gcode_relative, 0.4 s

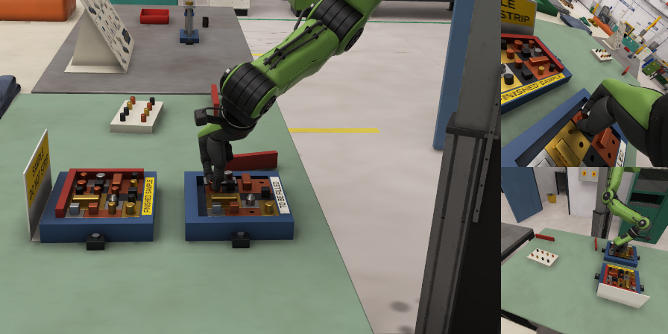R 351 -480 50, 1 1 -100, -68 -73 -1, 3, tips 16 34 124, 16 60 125, 7 45 63, -10 43 56. Base. Camera 1374 -16 558, -86 -33 -39, -37 93 4

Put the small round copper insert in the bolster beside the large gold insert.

G91 G1 X0.9 Y2.0 Z-0.2 A0.2 B-0.1 C0.0 S0.0
